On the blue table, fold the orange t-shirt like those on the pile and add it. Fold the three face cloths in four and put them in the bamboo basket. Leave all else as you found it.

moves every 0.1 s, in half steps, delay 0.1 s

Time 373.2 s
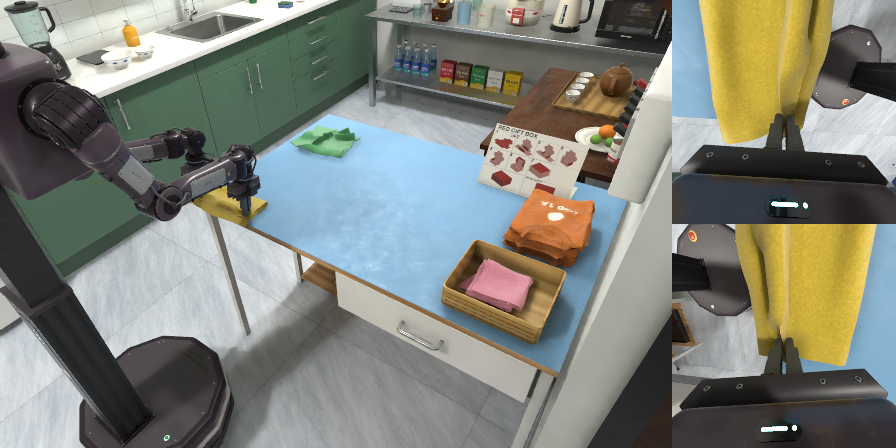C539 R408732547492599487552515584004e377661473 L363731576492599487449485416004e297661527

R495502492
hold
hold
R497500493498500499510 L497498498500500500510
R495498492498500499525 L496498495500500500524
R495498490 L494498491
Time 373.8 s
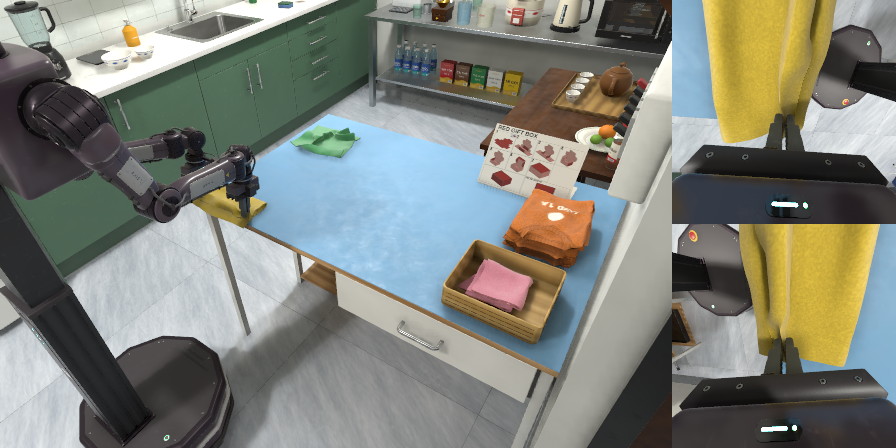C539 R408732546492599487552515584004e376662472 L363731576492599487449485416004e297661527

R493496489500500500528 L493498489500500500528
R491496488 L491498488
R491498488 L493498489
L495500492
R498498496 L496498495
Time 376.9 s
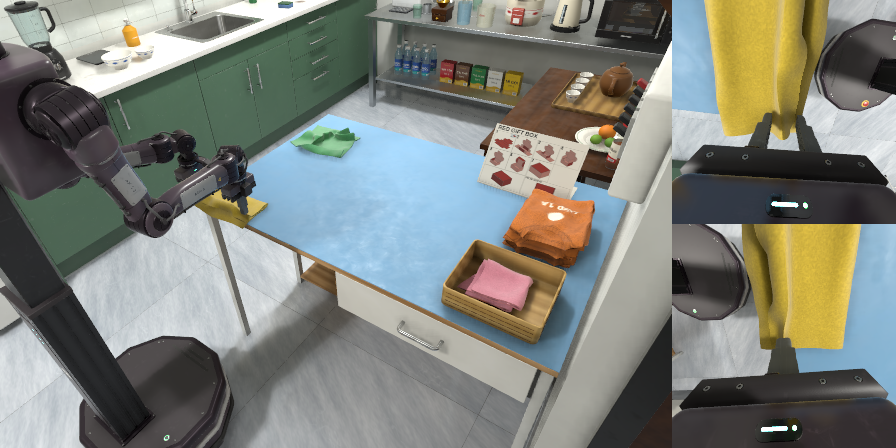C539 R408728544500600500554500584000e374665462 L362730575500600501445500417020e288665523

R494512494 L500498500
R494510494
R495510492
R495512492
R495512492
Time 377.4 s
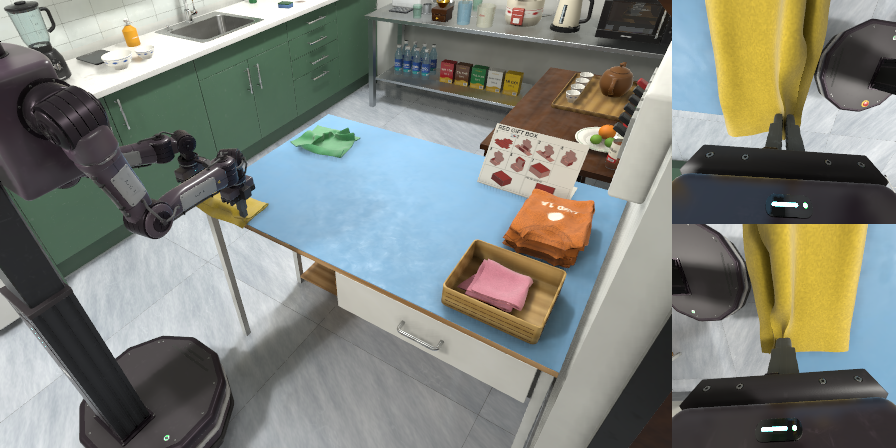C539 R407730543500600501554499584000e374665461 L362730575500600500445500416005e288664523

R495512492
R497512493
R499506497
hold
L498498499
hold
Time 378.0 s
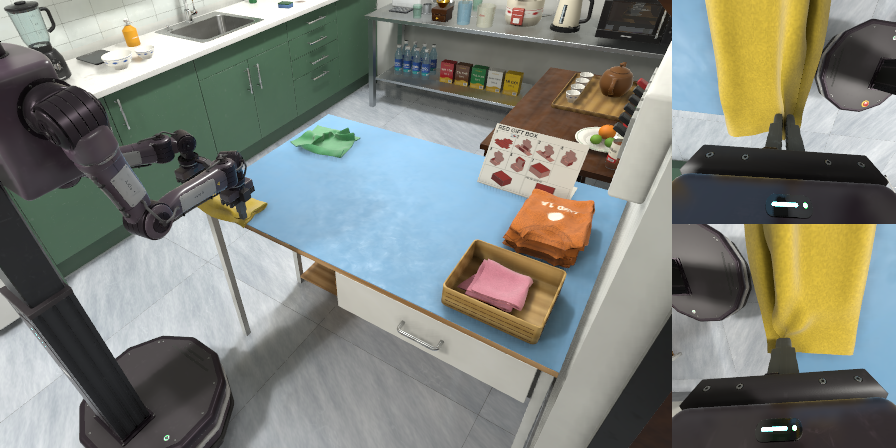C539 R407732543500600500554500584000e374665460 L362730575500600500445500416005e288664523

hold
R499498497 L499494502496498502500
R499490497 L502490504490498505500
R501482498 L504486505486500508500
R503478499 L502486504485500509500
R500482500 L500490500491500506500
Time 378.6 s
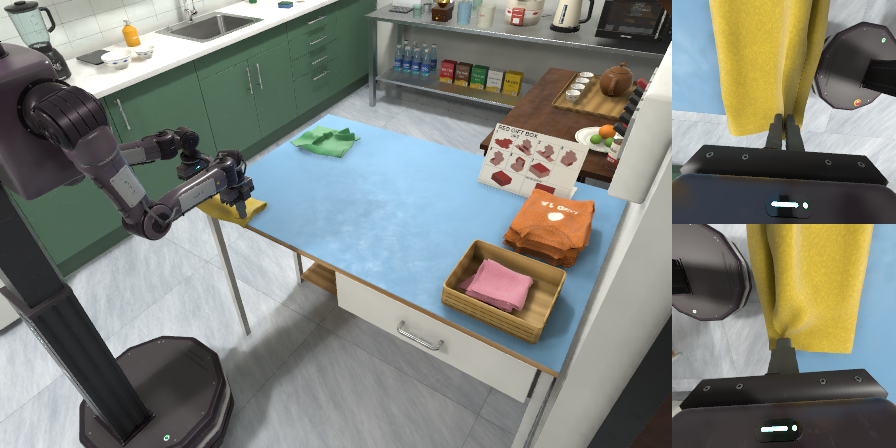C539 R407730542500600500554500584000e373665460 L363728576496600494446493416005e292663525

L498496499
hold
hold
R500492500500500500521 L498496499496500502500
R500480500 L499492502489500507500
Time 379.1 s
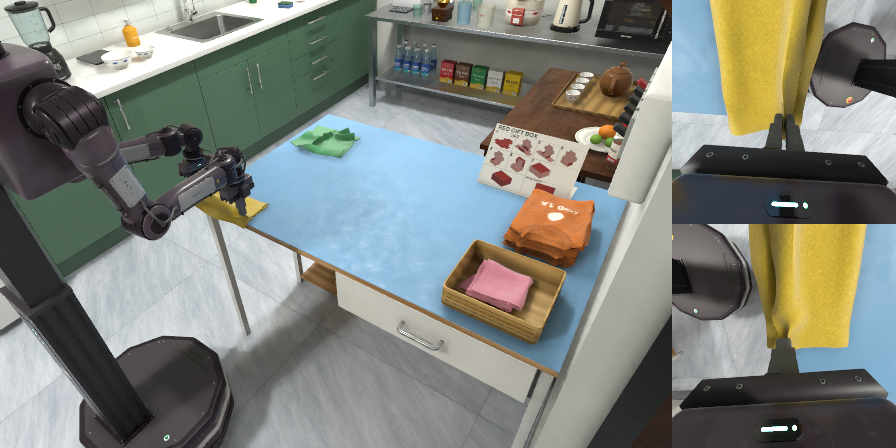C539 R407728542500600500554500584000e372665460 L363727576493599490446488417005e295662526

R499476502 L501490503489500507500
L500494500
L498498499499500502500
R499498497 Le508492514
hold
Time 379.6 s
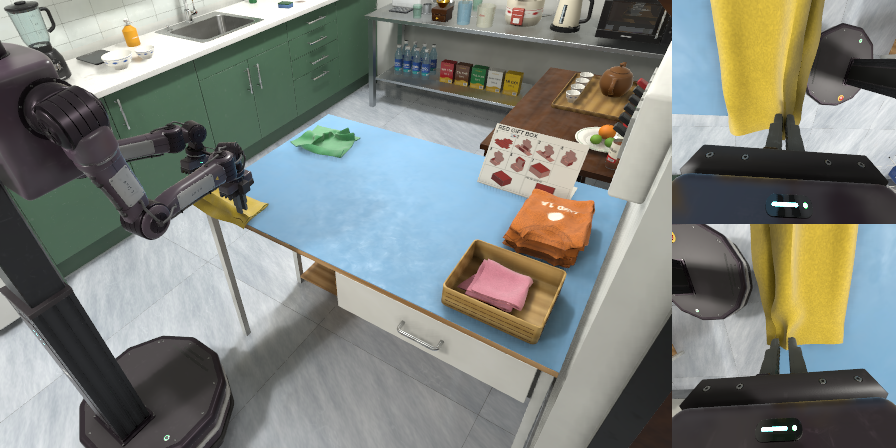C539 R407724543500600500554500584021e372665461 L363726576489598484447481418005e299660529

R498498499500500500521 L497498498498500499500e511492516
R500492500 L498498499494500501500e519488519
R500486500 L500496500491500504500e524484522
R500486500 L500494500492500505500
R498490499
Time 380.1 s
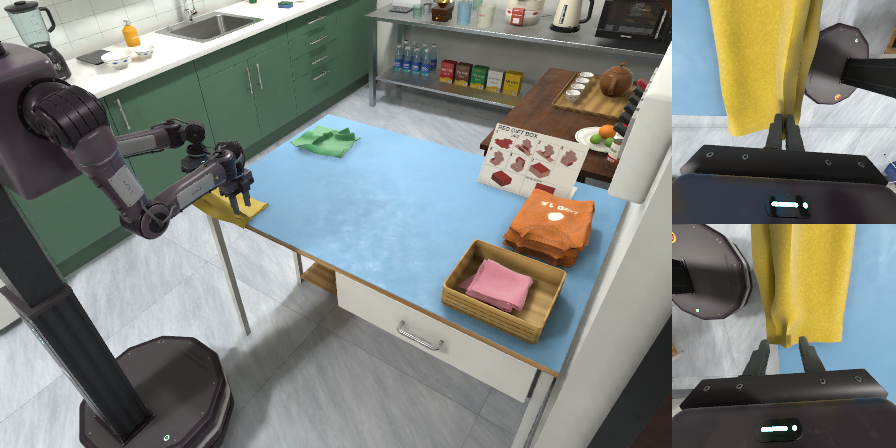C539 R408723543500600500554500584042e371665461 L363725577487597480447477418005e302658532

L497498498
hold
hold
hold
L498498499500500500537
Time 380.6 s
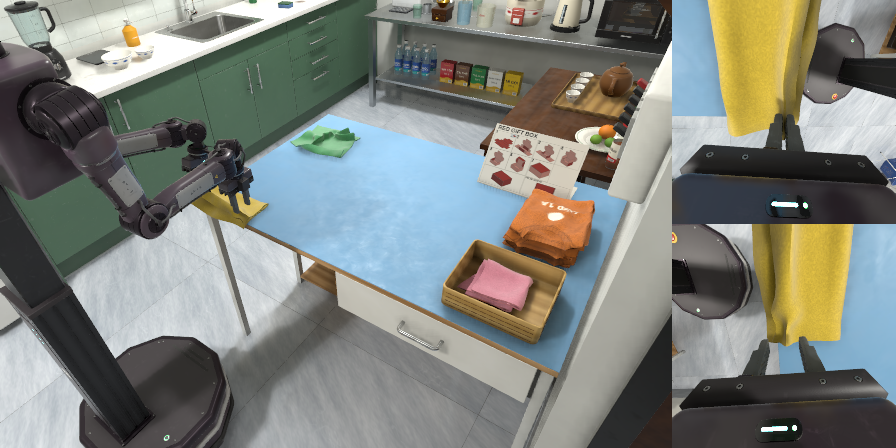C539 R408722543500600500554500584042e371665461 L363725577487597480447476418005e302658532

hold
hold
hold
hold
hold
hold
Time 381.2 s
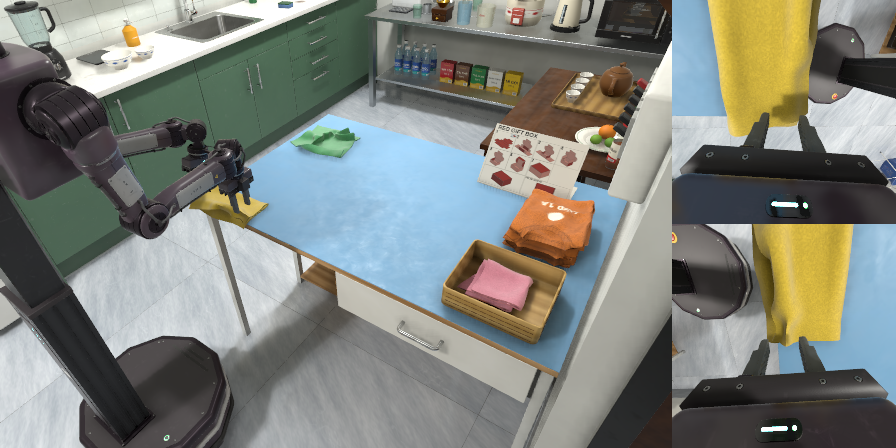C539 R408722543500600500554500584042e371665461 L363725577487597480447476418042e302658532

hold
Le508492517
Le511486523
Le510486525
Le510486525
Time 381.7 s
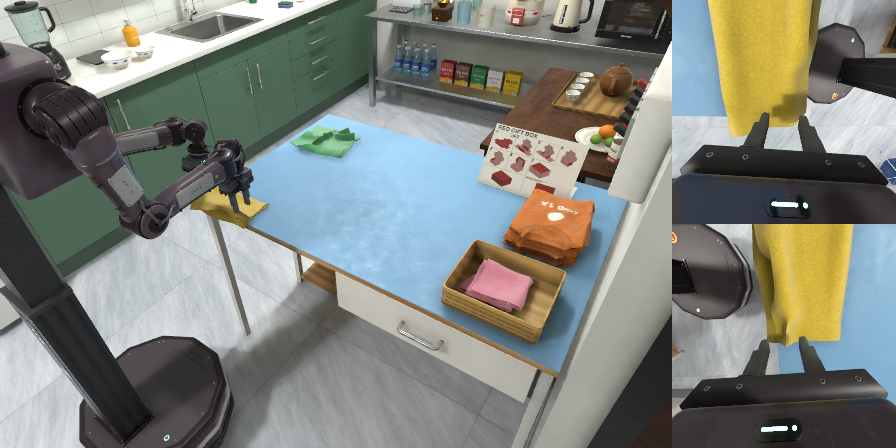C539 R408722543500600500554500584042e371665461 L363725577487597480447476418042e304656535

Le511484528
L499496497e509484527
L496490495e508492510
L493482493501500498500e504502493
L494480491509500494500
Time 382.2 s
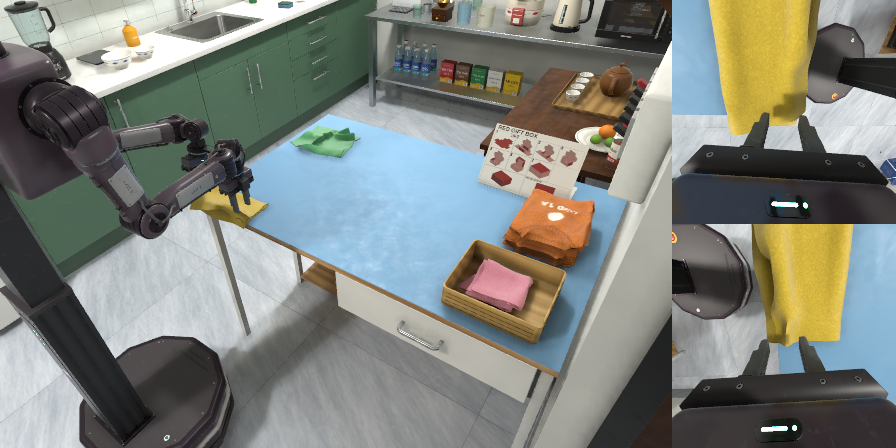C539 R408722543500600500554500584042e371665461 L363724576487597480447476418042e305654537

L497482493511500493500
L496490495
L498496499503500499500
hold
hold
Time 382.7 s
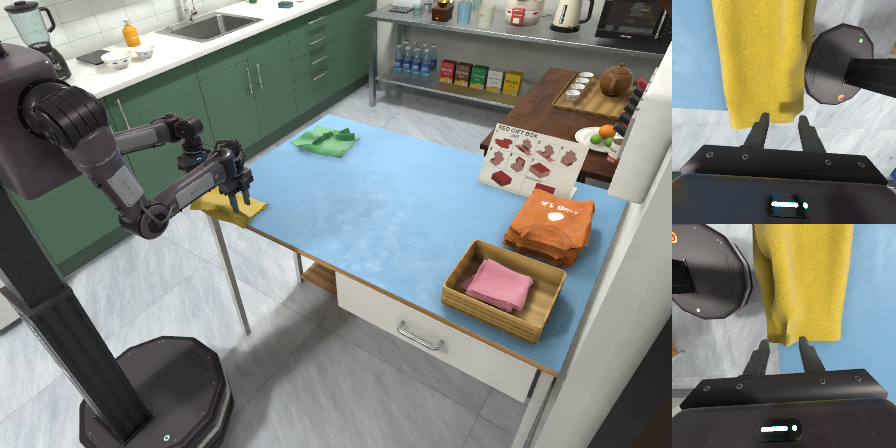C539 R408722543500600500554500584042e371665462 L363721576490599486447483417042e303657534

L497498498 B500499500
B501494501
B503486502
B505476503
L505498496500500500500 B507467504
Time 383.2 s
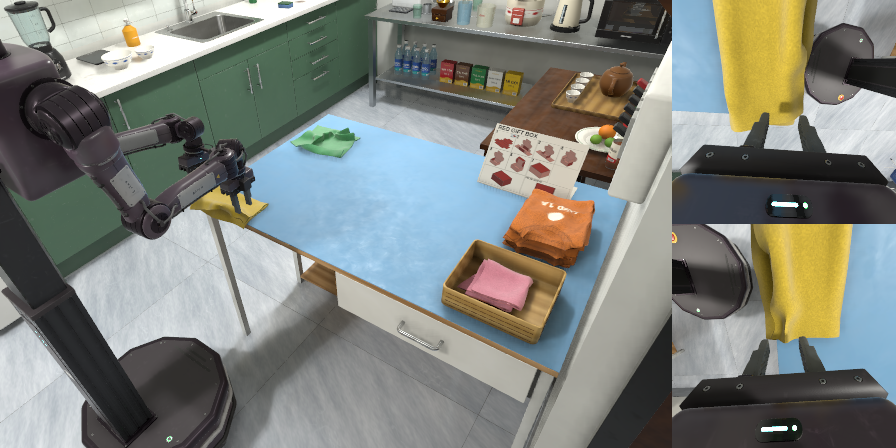C539 R411722542500600500554500584042e376665459 L366721574491599486447483417042e308657531

B509458506
B510451507
B511446507
L499498497 B512443507
B513440508
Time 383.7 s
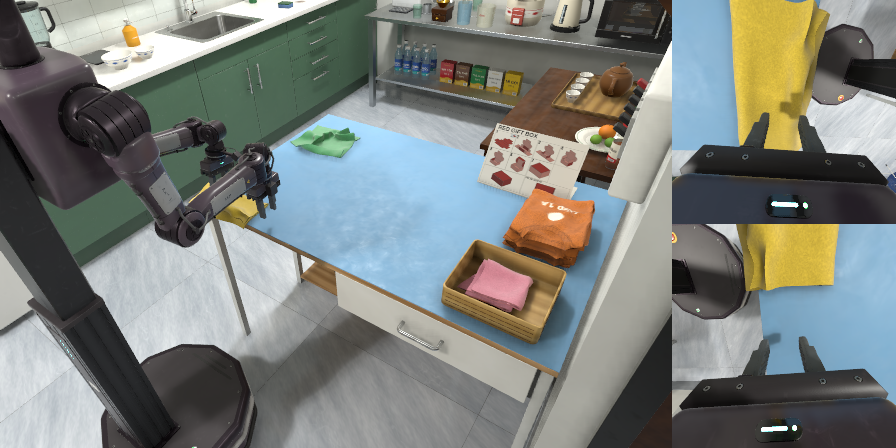C539 R436722533500600500552500586042e402665450 L390721564491599485449483416042e332657520

B513439509
B512440508
B512442508
B511445507
B510450507
